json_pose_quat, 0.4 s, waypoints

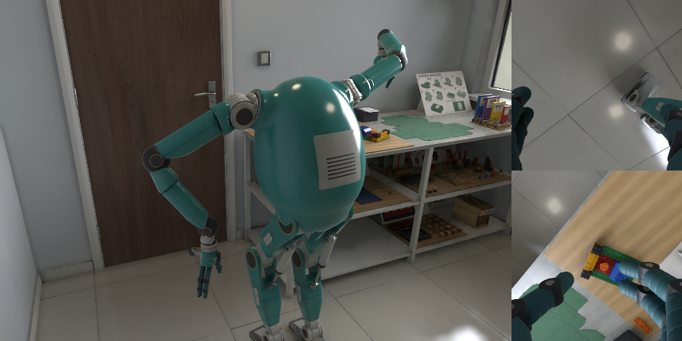R 325 -708 1105, -2 0 -100, 77 64 -2, 46, tips 0 -32 146, 12 30 146, -12 30 146. L -9 395 522, 0 -1 -100, 67 -75 1, 126, tips 0 75 145, 12 -74 147, -12 -74 147. Base. Camera -1185 851 1480, 81 -45 -38, -48 -88 0
{"right": {"position": [0.325, -0.708, 1.105], "rotation": [0.008, -0.425, -0.905, 0.005], "gripper": 0.046, "thumb": [0.000, -0.032, 0.146], "index": [0.012, 0.030, 0.146], "middle": [-0.012, 0.030, 0.146]}, "left": {"position": [-0.009, 0.395, 0.522], "rotation": [0.004, 0.934, 0.356, 0.001], "gripper": 0.126, "thumb": [0.000, 0.075, 0.145], "index": [0.012, -0.074, 0.147], "middle": [-0.012, -0.074, 0.147]}, "base": [0.000, 0.000, 0.000]}

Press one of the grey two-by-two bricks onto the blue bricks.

{"right": {"position": [0.326, -0.707, 1.105], "rotation": [0.008, -0.425, -0.905, 0.006], "gripper": 0.045}, "left": {"position": [-0.008, 0.395, 0.521], "rotation": [0.005, 0.934, 0.356, 0.000]}, "base": [0.045, 0.040, 0.056]}
